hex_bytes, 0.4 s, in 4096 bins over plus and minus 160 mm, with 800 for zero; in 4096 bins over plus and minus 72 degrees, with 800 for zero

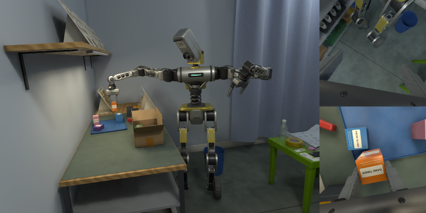R -432 385 1839, 3 99 -13, -97 -1 -24, 43. L 496 281 1426, -25 87 44, 87 0 50, 110. Base. Camera 556, -1 23 97, 100 6 0

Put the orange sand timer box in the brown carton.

C2766A70A83380C697A6F800800800800800800000800800800
